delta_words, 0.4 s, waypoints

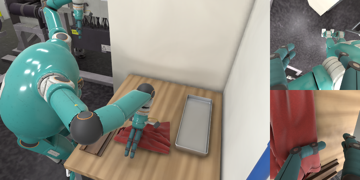R 10 696 538, -15 91 -38, -32 -41 -85, 46, tips 0 16 127, 12 80 144, -12 80 144. L -344 482 1230, -9 99 -3, 25 -1 -97, 106, tips 0 62 145, 12 -61 146, -12 -61 146. Base. Camera 1583, 1 60 80, 100 -1 0

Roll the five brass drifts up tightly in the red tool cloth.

R right 12 down 1 away 28 tipaway 0 open 1t500498501i500500500m500500500 L right 0 open 1t500501500i500501500m500500500 B500500500
